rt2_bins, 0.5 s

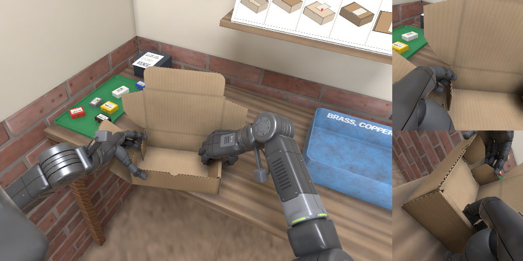R 633 -62 25, 33 9 -94, -26 97 0, 36, tips 15 22 125, 21 75 125, 4 73 126, -13 69 122, -28 72 109. L 539 123 61, 40 -60 -69, -86 -51 -5, 96, tips 15 16 121, 25 -111 121, 3 -114 122, -12 -106 122, -28 -104 102. Base. Camera 124 -168 614, 69 24 -68, 37 -93 4

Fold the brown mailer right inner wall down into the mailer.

0 128 128 128 128 128 128 179 127 135 128 128 129 128 128 127 129 128 129 127 128 121 128 128 128 128 128 128 128 0 128 128 128 128 128 128 128 128 128 128 128 128 128 128 128 128 128 128
